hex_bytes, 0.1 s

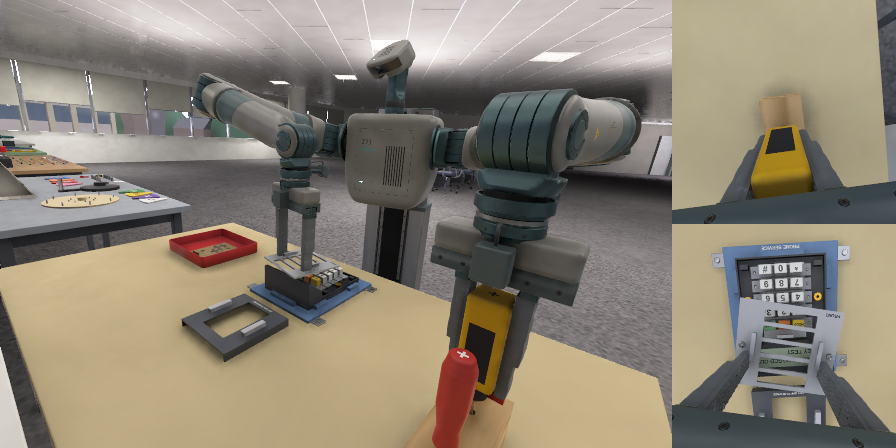R -83 274 668, 0 100 -1, 63 0 -78, 95. L 174 247 294, 0 100 0, 74 0 -67, 42. Base. Camera 376, 1 27 96, 100 -5 0

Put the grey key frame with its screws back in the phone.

8E97F785D8077F874D564800800800800800800C00800800800
